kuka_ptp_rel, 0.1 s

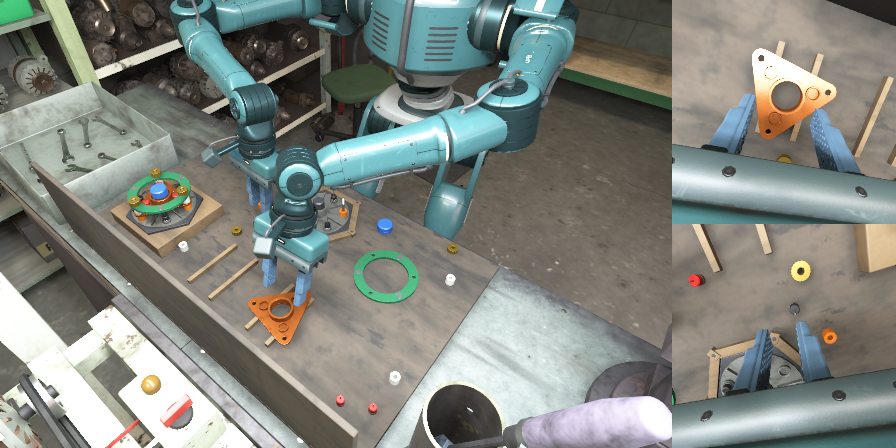R joints 86 35 -95 99 -99 83 -103, 481 -134 84, 9 -2 -100, -21 -98 1, 25. L joints 88 7 -100 56 -98 70 -132, 624 28 85, 27 -2 -96, -8 -100 0, 55. Torso joints 370. Base. Camera 932 313 650, -60 -36 -71, -52 86 0

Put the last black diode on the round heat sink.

R: PTP_REL {A1 -0.74, A2 -0.08, A3 -0.05, A4 -1.89, A5 1.03, A6 -0.15, A7 -3.03}
L: PTP_REL {A1 -0.02, A2 -0.10, A3 0.01, A4 -0.19, A5 0.02, A6 0.00, A7 -0.10}
